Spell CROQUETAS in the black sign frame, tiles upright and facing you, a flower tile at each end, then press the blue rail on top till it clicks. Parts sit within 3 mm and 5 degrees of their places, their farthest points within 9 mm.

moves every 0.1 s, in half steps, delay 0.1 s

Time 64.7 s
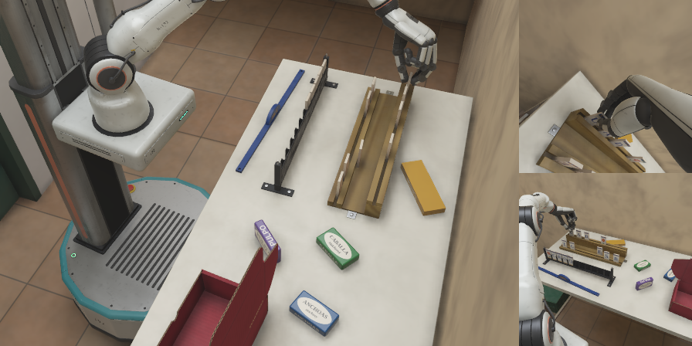C549 R602755553497594465595491469004t521554677i533579678m509579679r486557594l470555584e473674553

R498492499t500503499i500499500m500498499
R498486499t501509497i500498499m499496498r500500498l500500499
R496472499t502515496i499496498m499493498r500500496l501500496
R493458498499498498500t502518494i499493497m499492496r500500496l501501496
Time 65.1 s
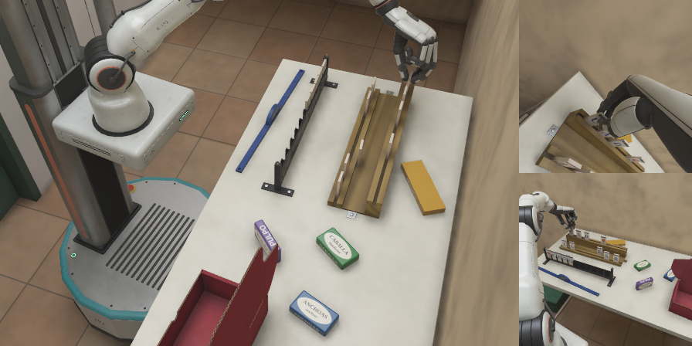C549 R602752553497594465595491469002t521555677i534579678m509578678r486557592l470556583e472673553

R489434497495496491500r500500496l501501496
R479416493493494483500r500500496l501501496
R461420486495494483500t501516495i498493497m500492497r500500496
R443440475496494487500r500501496l500501497
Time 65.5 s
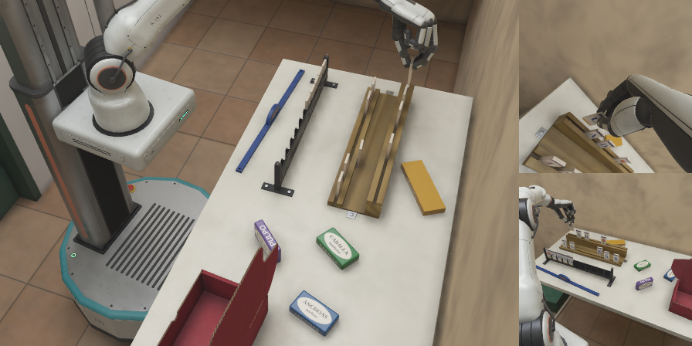C549 R599737551508592462595481473001t521556677i534578678m509578678r486557587l470557578e463661551

R424464461r499501496l500501497
R408478455
R401496453501502504500r499501496l500501497
R397508452502504506500
